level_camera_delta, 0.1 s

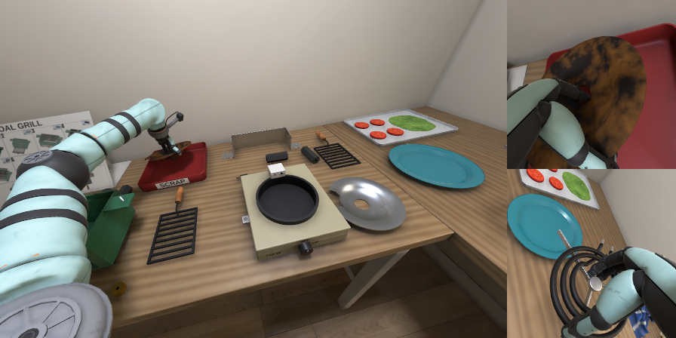R 545 232 220, -5 100 -5, 68 7 73, 59, tips 11 -3 104, 19 69 105, 5 69 105. L -349 366 564, 32 93 -16, 73 -35 -59, 58, tips 15 -1 92, 19 -75 106, 3 -67 105. Base. Head 26 28. Camera 439, -6 63 77, 100 10 0

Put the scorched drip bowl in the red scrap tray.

R500500501500500500485t500512501i500496500m500493498 L501525500500500500486t497492499i501526498m500521493 B500500500
